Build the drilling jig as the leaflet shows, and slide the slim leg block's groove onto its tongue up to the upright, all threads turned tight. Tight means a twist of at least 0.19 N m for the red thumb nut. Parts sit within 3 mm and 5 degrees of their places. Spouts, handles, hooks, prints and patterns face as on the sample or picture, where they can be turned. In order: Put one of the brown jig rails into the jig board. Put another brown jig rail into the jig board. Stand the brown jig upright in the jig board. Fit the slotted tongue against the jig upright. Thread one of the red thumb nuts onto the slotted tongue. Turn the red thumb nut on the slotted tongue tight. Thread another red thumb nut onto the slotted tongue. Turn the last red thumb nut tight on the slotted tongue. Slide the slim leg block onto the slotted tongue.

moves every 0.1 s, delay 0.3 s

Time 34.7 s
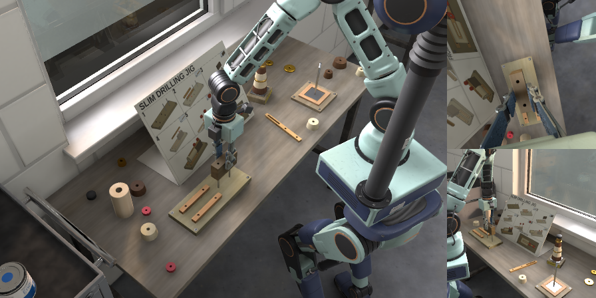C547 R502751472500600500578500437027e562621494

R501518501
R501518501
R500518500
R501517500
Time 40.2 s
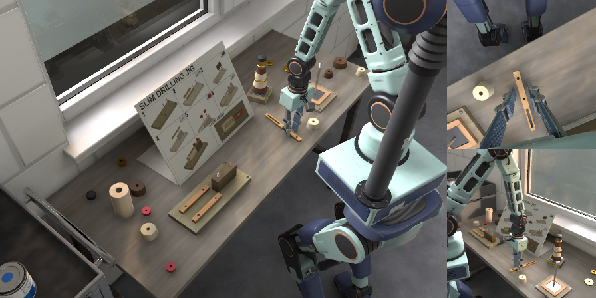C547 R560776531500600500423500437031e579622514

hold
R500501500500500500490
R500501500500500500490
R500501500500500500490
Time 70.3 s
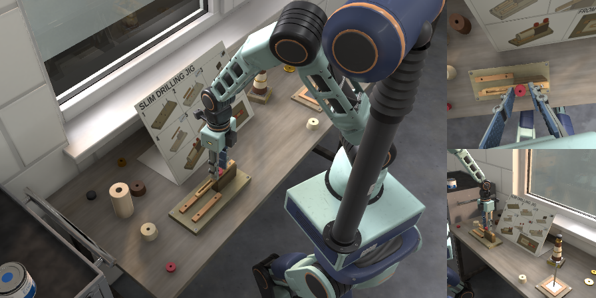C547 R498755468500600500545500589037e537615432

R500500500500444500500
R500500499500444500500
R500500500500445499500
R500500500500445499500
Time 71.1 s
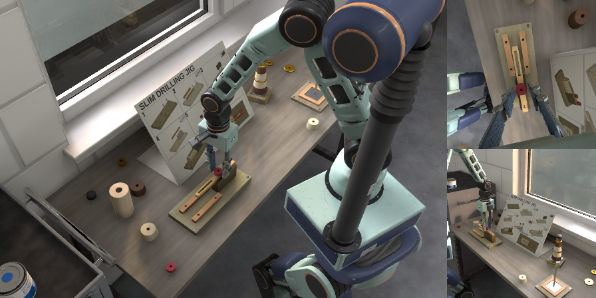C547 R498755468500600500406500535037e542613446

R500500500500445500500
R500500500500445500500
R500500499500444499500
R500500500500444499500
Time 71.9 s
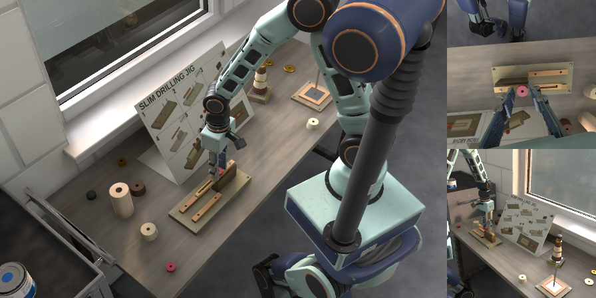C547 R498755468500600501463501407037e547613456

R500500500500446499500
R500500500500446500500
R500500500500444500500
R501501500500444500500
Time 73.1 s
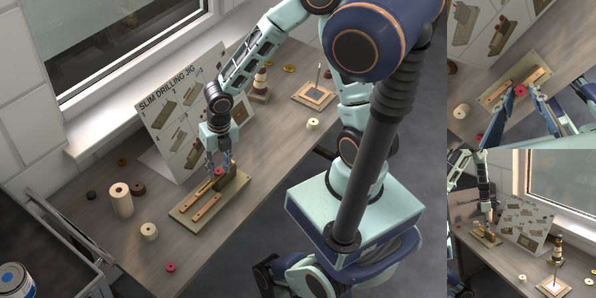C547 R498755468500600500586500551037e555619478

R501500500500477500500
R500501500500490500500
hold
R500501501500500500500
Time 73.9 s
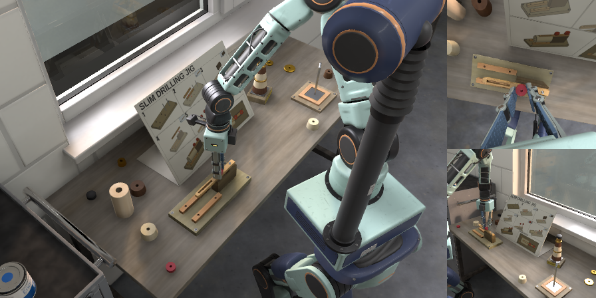C547 R498755467500600500520500598026e558624487

R500501501500516500500
R500501501500532500500
R500501501500544500500
R500500501500551500500
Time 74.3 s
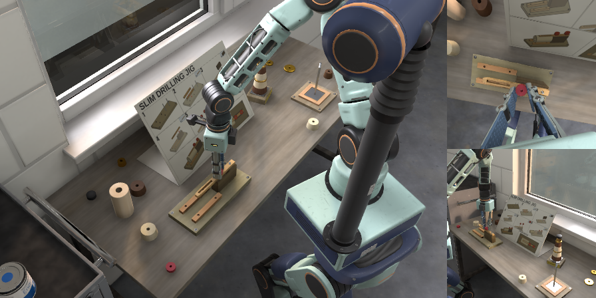C547 R498755467500600500529500596026e558623486

R501500501500554500500
R501500502500555500500
R501500502500555500500
R501500502500554500500
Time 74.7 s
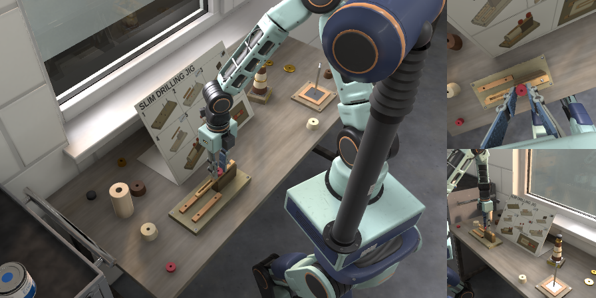C547 R497755467500600500583500555026e555619479

R501500502500554500500
R501500502501554500500
R502500502501555500500
R502500502501555500500
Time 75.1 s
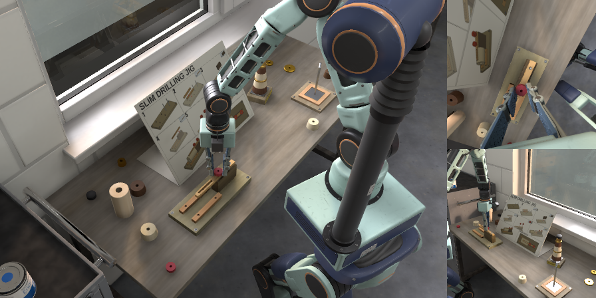C547 R497755467500600499598500480026e552616471

R502500502501554500500
R502500502501554500500
R502500502501555500500
R502500502501554500500
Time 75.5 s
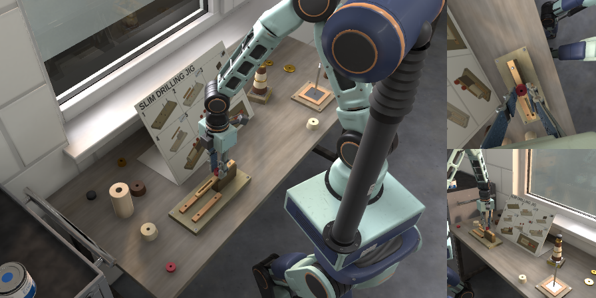C547 R497755467500600499563500422026e550615466

R502500502501554500500
R503500502501554500500
R503500501501555500500
R502500501501555499500
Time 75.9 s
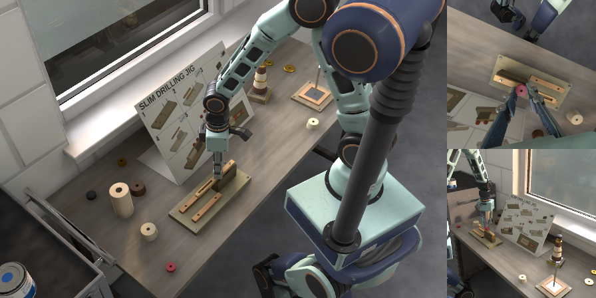C547 R497755467500600499479499402026e547613458

R502500501501554499500
R502500501501554499500
R502499501501555499500
R502499501500554499500
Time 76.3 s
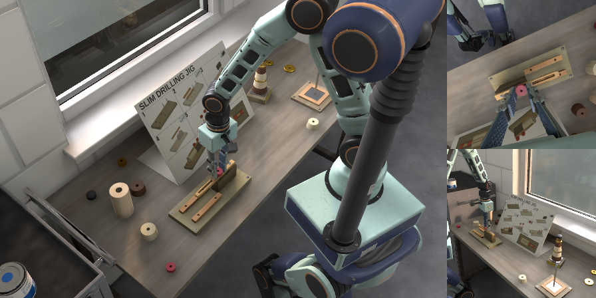C547 R497755467499600499421499438026e545613453

R502499501500555499500
R502499501500554499500
R502499501500554499500
R502499501500555499500
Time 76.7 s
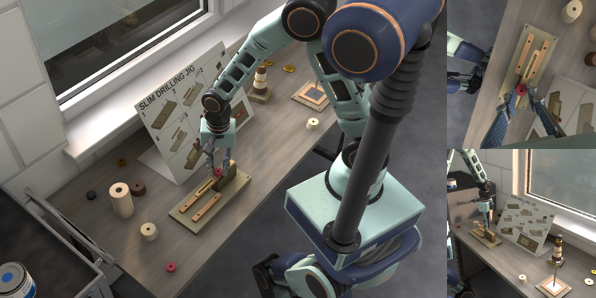C547 R497755467499600500401499512026e543613447

R502499501500555499500
R501499501500555499500
R501499502500554500500
R501499502500554500500
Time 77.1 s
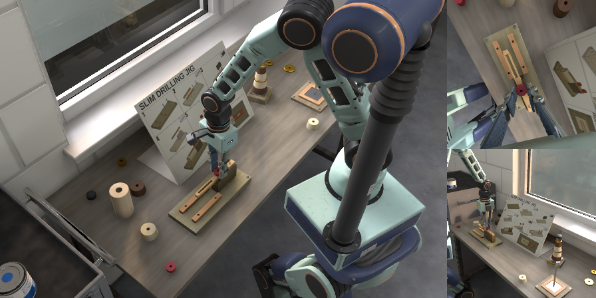C547 R497755467499600500447500585026e540613440

R501499502500554500500
R502499502500552499511
R502499502500540499500e492505483
R501499503500525500500e493505484
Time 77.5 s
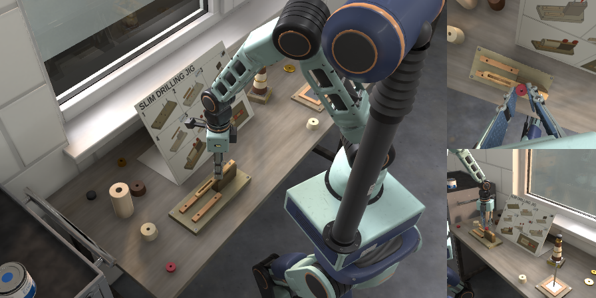C547 R497755467499600500513500599026e538614435

R499499501500512500500
hold
hold
hold
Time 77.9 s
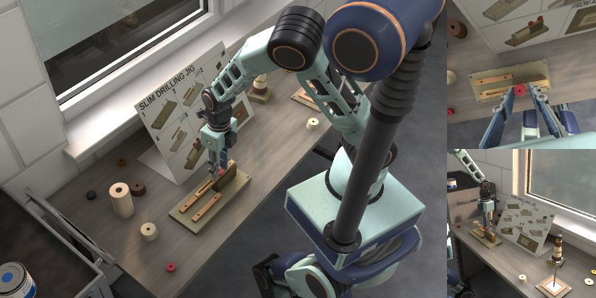C547 R498755468500600499559500580037e535617427

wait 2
R500500500500484500500
R500500500500467500500
R500500500500455500500
R500500500500449500500
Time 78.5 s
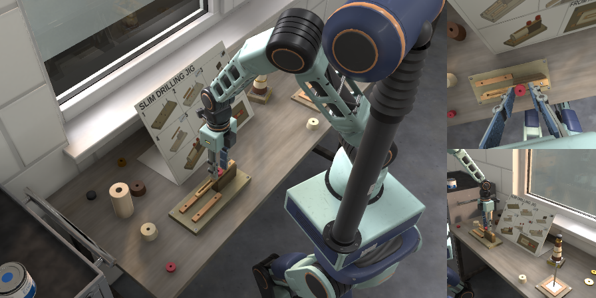C547 R498755468500600500552500585037e535616428

R500500500500446500500
R500500500499445500500
R500500500499444500500
R500500500500445500500
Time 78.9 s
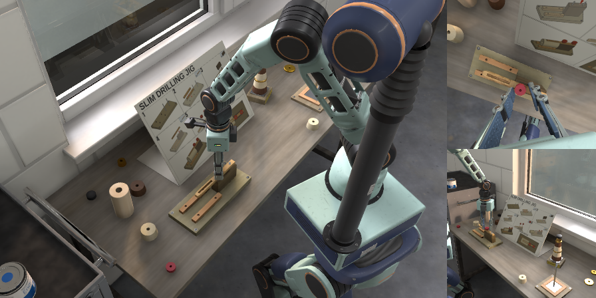C547 R498755468500600500482500598037e538614434

R500500500500445500500
R500500500500445500500
R499500500500445500500
R500500500500445500500
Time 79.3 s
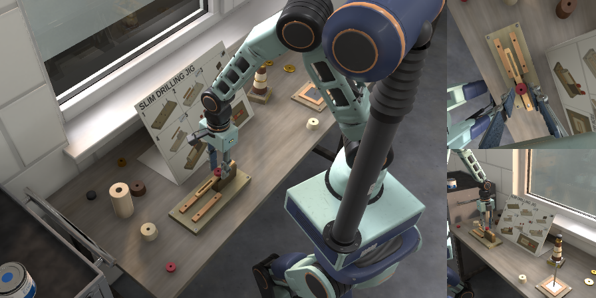C547 R498755468500600500421500562037e540613439

R500500500499444499500
R500500500499445499500
R500500500500445500500
R500500500500445500500
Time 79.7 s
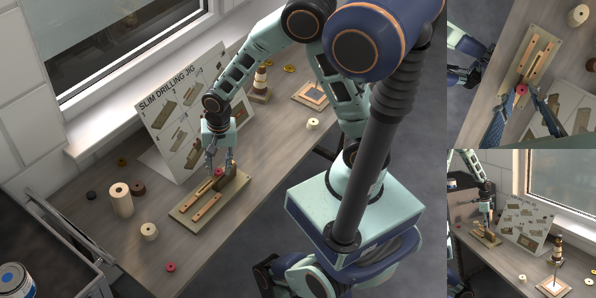C547 R498755468500600500404500473037e543612447

R500500499500446500500
R500500500500446500500
R500500500500445500500
R500500500500445499500
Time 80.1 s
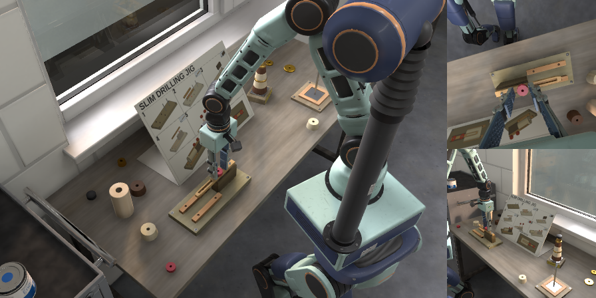C547 R498755468500600500445500416037e545612452

R500500500500445499500
R500500500499446500500
R500501500499446500500
R500501500500445500500
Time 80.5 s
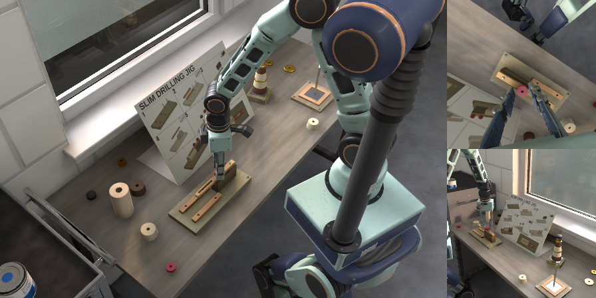C547 R498755468500600501534500406037e548613460

R500500500500445500500
R500500500500444500500
R500500500500445500500
R500500499500445500500
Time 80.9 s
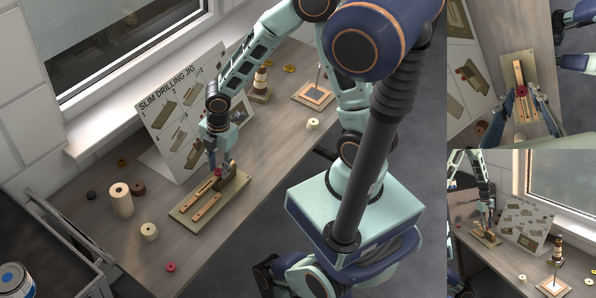C547 R498755468500600500592500461037e551615467

R500500499500445500500
R500500500500445500500
R500501500500445500500
R500500500500448500483
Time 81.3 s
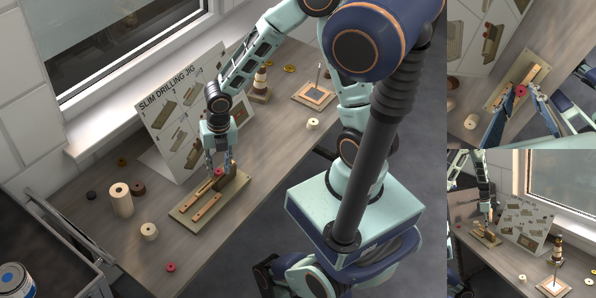C547 R498755468500600500591500542037e554617475

R500500500500462500500
R500500500500477500500
R500500500500489500500
hold
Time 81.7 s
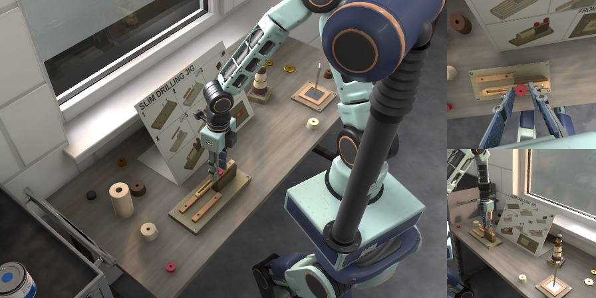C547 R498755468500600500540500591029e557621482

hold
hold
R501500501500501500490
hold
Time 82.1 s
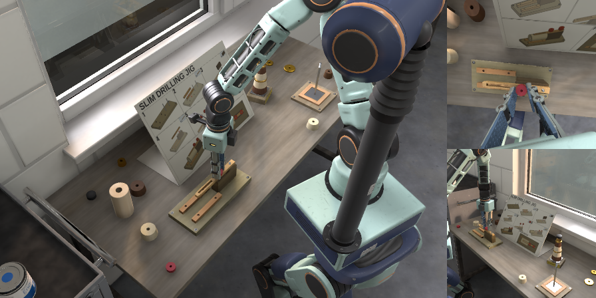C547 R498755467500600500531500595026e557622483

hold
R501500501500516499500
R501500501500533499500
R501500501500544500500
R501500501500550500500
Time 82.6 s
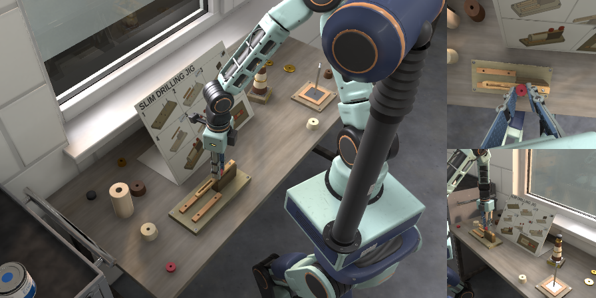C547 R498755468500600500533500594026e557621483

R501500501500553500500
R501500502500554500500
R501500502500554500500
R501500502500554500500
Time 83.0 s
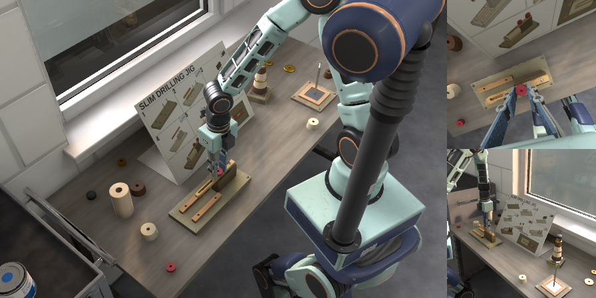C547 R497755467500600500578500562026e555618477

R501500502500554500500
R501500502500555500500
R502500502500555500500
R502500502500554500500
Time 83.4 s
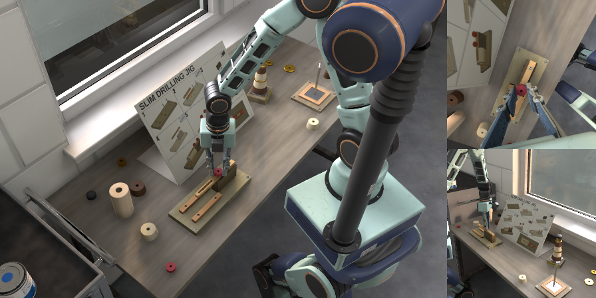C547 R497755467500600500598500480026e551615468

R502500502500554500500
R502500502501554500500
R502500502501554500500
R502500502501555500500
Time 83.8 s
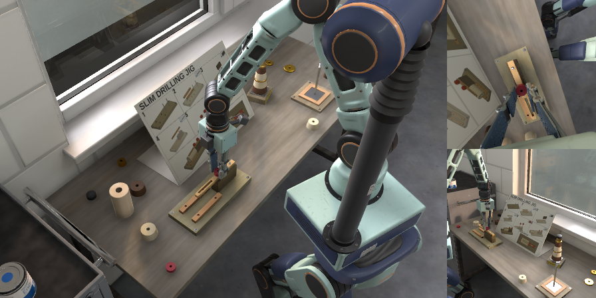C547 R497755467500600500555500416026e548614461

R502499502501554500500
R502499502501554500500
R502499502501554500500
R502499502501553500500
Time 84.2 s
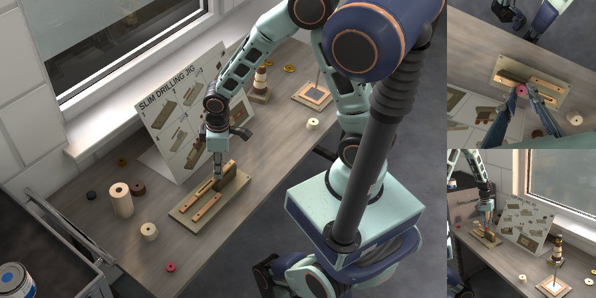C547 R497755467500600499480499402026e546613455

R502499502501554499500
R502499502501554499500
R502499502501554499500
R502499502500553499500
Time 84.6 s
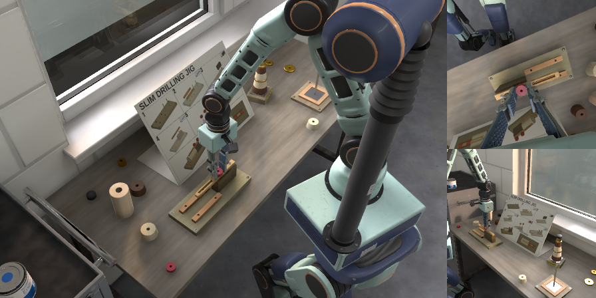C547 R497755467499600499417499445026e544613450

R502499502500554499500
R502499502501555499500
R502499502501554499500
R502499502501554499500
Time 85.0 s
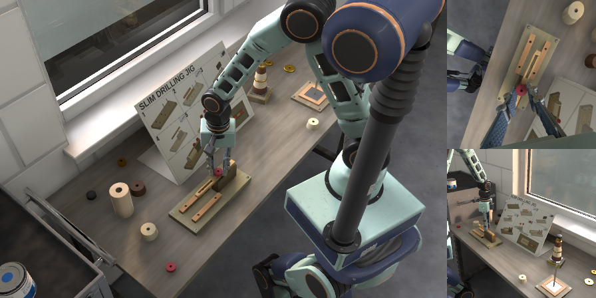C547 R497755467500600499402500520026e542613444

R502499502501554499500
R502499502500554499500
R502499502500554499500
R502499502500553499500
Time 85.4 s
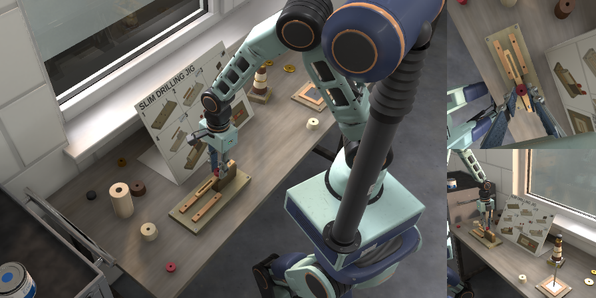C547 R497755467499600500445500584026e539614438

R502499502500547499500
R502499502500538500500
R502499502501529500500
R501499502501520499500
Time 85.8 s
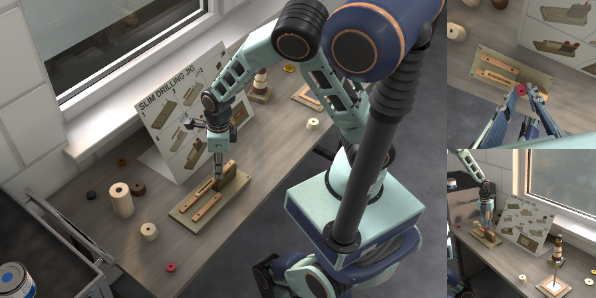C547 R497755467500600499516501599026e537615432

R501499503500512499500
R501499503500507500500
hold
hold
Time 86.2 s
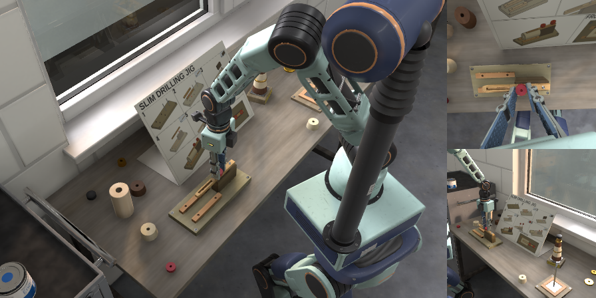C547 R497755467500600500545500589026e536616429

R501499503501504500511
hold
hold
R500499500
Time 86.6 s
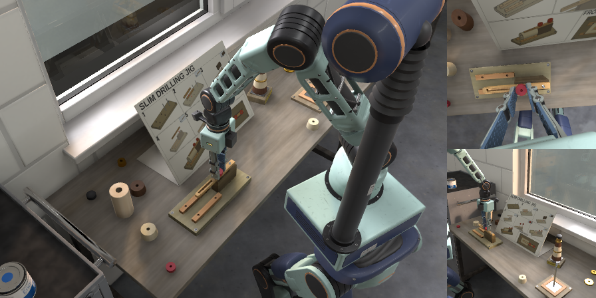C547 R497755467500600499547500588026e535616429

hold
R500500500500501500500
hold
hold
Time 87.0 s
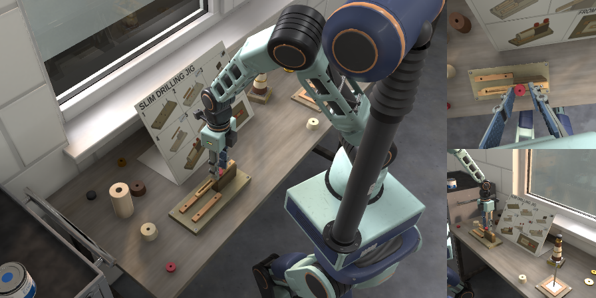C547 R498755468500600500550500587037e536616429

hold
R500500500500484500500
R500500500500467500500
R500500500500456500500
R500500500500453500483
R500499500500462500500
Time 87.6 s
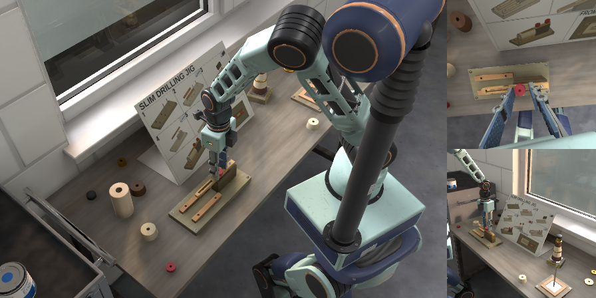C547 R498755468500600500536500593037e536615431

R500499500500477500500
R500499502500489500500
hold
hold
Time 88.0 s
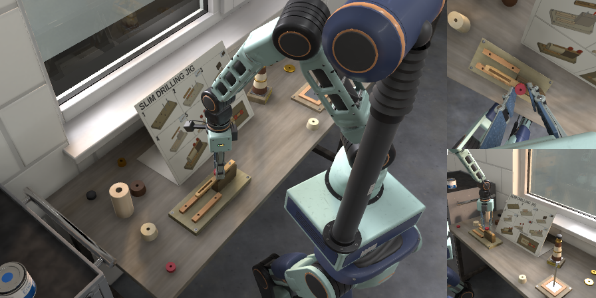C547 R498755467500600500478500597027e538614435

R500499502500512500490
R500499502500523500500
R500499501500523500500
R499499502500519500500
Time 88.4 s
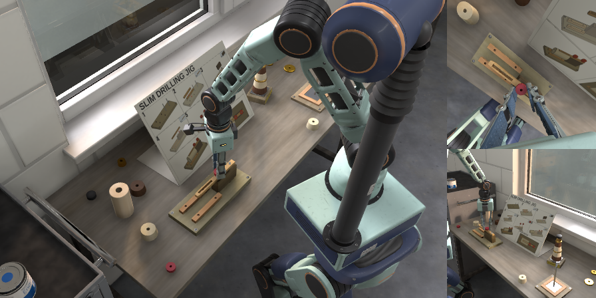C547 R498755467500600500474500596026e538614435

R499499502500513500500
hold
hold
R499499502501514501500
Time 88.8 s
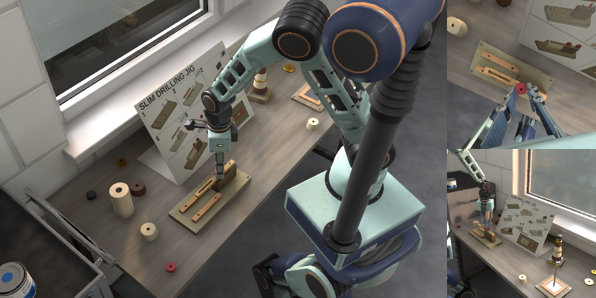C547 R498755467500600499498501600026e538614434

R499499502501523501500
R498499502501530500500
R498499503501532500500
R498499503501527501500
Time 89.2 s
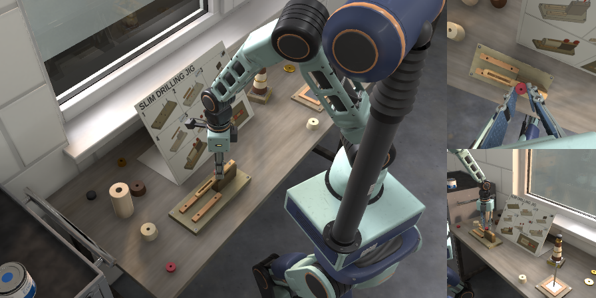C547 R498755467500600499504501600026e537615433

R499499503501519501500
hold
R499499504501507500500
hold
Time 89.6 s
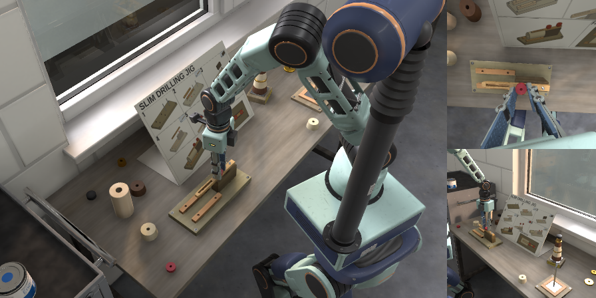C547 R498755467500600499540501592027e536616430

hold
R499499504501505501510
hold
hold
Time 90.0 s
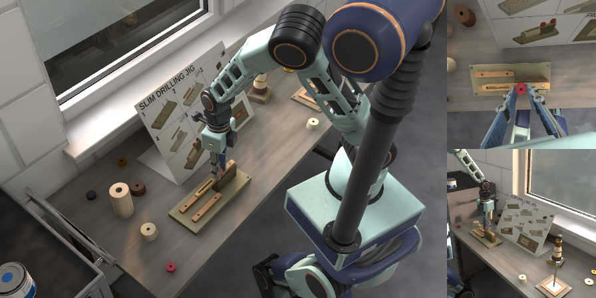C547 R498755467501600499543500590027e536616429

hold
R500499500
R500491499
R499482497500498500507
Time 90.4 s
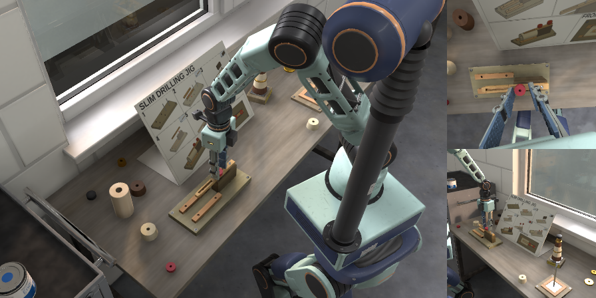C547 R498755468500600500546500589037e536616429

R495477489500489500500
R490477479500478500500
R485486467500466499500
R481495460500458499500
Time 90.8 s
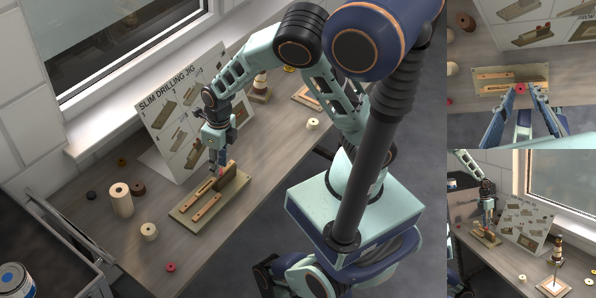C547 R497751467500600500545500589040e539614428

R479501458500455500500
R479503457499455500500
R480505457499454500500
R480507458500455500500
